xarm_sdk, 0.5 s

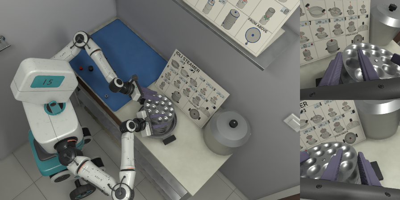R 558 -238 1051, 84 3 -54, -18 -93 -33, 39. L 587 -91 1052, 78 -31 -54, -14 -93 33, 39. Base. Camera 153 -692 2394, 26 39 -88, 89 -45 6
right.set_servo_cartesian([558.2, -238.3, 1050.7, -149.2, -50.6, -35.6])
right.set_gripper_position(256)
left.set_servo_cartesian([586.7, -91.4, 1052.3, 148.8, -50.9, 16.5])
left.set_gripper_position(259)
base.move(0.0, 0.0, 0.0)

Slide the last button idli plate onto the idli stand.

right.set_servo_cartesian([558.8, -230.7, 1043.2, -147.7, -50.5, -35.7])
right.set_gripper_position(249)
left.set_servo_cartesian([583.0, -99.4, 1042.7, 147.8, -50.6, 15.9])
left.set_gripper_position(251)
